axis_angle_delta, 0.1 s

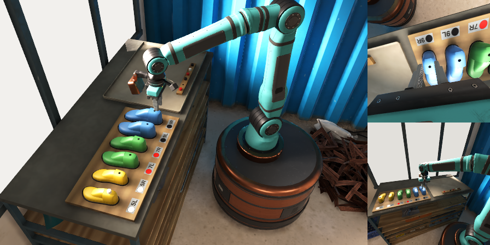R 515 352 114, 0 1 -100, -6 100 1, 28. Camera 61 1299 1025, 24 -68 -70, -94 -34 1

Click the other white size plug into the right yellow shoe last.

position: 0.0 -8.5 -0.4; rotation: -0.94 -0.32 0.09 0.4
